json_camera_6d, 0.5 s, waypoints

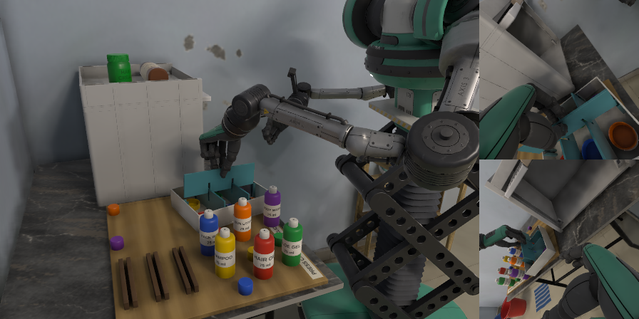R 138 -95 1096, 12 54 -83, -93 35 9, 96, tips 15 -12 123, 21 106 124, 4 106 125, -13 107 122, -28 104 102. L -42 28 857, -11 92 37, 53 37 -76, 0, tips 15 -40 123, 23 -53 125, 6 -53 125, -10 -43 56, -22 -42 51. Base. Camera 1146, 1 -93 -37
{"right": {"position": [0.138, -0.095, 1.096], "rotation": [-0.339, -0.766, -0.545, -0.933, 0.349, 0.091], "gripper": 0.096, "thumb": [0.015, -0.012, 0.123], "index": [0.021, 0.106, 0.124], "middle": [0.004, 0.106, 0.125], "ring": [-0.013, 0.107, 0.122], "little": [-0.028, 0.104, 0.102]}, "left": {"position": [-0.042, 0.028, 0.857], "rotation": [0.838, -0.113, 0.534, 0.534, 0.373, -0.759], "gripper": 0.000, "thumb": [0.015, -0.040, 0.123], "index": [0.023, -0.053, 0.125], "middle": [0.006, -0.053, 0.125], "ring": [-0.010, -0.043, 0.056], "little": [-0.022, -0.042, 0.051]}, "base": [0.000, 0.000, 0.000]}

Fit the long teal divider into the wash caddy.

{"right": {"position": [0.138, -0.095, 1.096], "rotation": [-0.340, -0.766, -0.545, -0.933, 0.349, 0.091], "gripper": 0.096, "thumb": [0.015, -0.012, 0.123], "index": [0.021, 0.106, 0.124], "middle": [0.004, 0.106, 0.125], "ring": [-0.013, 0.107, 0.122], "little": [-0.028, 0.104, 0.102]}, "left": {"position": [-0.038, 0.035, 0.862], "rotation": [0.839, -0.127, 0.530, 0.535, 0.372, -0.758], "gripper": 0.000, "thumb": [0.020, -0.075, 0.103], "index": [0.018, -0.032, 0.114], "middle": [0.005, -0.034, 0.113], "ring": [-0.010, -0.043, 0.056], "little": [-0.021, -0.041, 0.052]}, "base": [0.000, 0.000, 0.000]}
